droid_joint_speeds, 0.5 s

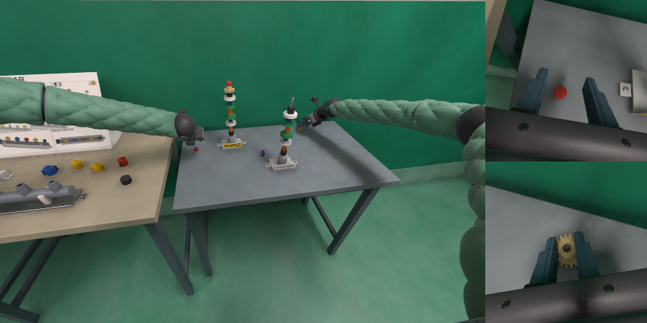R joints 93 54 -112 70 -59 30 -31, 1023 -508 27, 61 36 -71, 50 -87 0, 21. L joints 106 30 -122 102 -133 53 92, 912 74 67, 70 -5 -71, -7 -100 0, 45. Torso joints 516. Camera 148 -18 545, 76 -14 -64, -18 -98 0

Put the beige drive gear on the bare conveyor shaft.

[0.01, 0.00, 0.00, 0.01, -0.01, 0.00, 0.01, 0.92, 0.00, 0.00, 0.00, 0.00, 0.00, 0.00, 0.00, 0.60, 0.000]
